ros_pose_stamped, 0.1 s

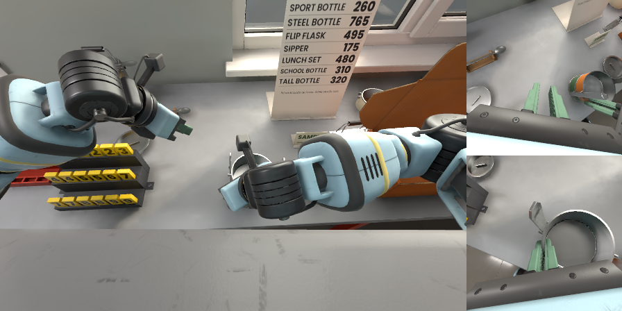R 366 -4 89, 42 28 -86, 56 -83 0, 5. L 468 120 184, 41 -33 -85, -63 -77 0, 20. Base. Camera 166 0 535, 54 0 -84, 0 -100 0
right_pose: {position: {x: 0.3659, y: -0.0042, z: 0.0890}, orientation: {x: -0.924, y: -0.281, z: -0.249, w: 0.075}}
right_gripper: {position: 0.0048}
left_pose: {position: {x: 0.4685, y: 0.1198, z: 0.1844}, orientation: {x: 0.906, y: -0.323, z: 0.258, w: 0.092}}
left_gripper: {position: 0.0198}
base: {forward: 0.0000, left: 0.0000, turn_left: 0.000}

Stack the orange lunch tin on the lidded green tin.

right_pose: {position: {x: 0.3663, y: -0.0036, z: 0.0890}, orientation: {x: -0.924, y: -0.281, z: -0.249, w: 0.075}}
right_gripper: {position: 0.0198}
left_pose: {position: {x: 0.4686, y: 0.1199, z: 0.1847}, orientation: {x: 0.906, y: -0.323, z: 0.259, w: 0.092}}
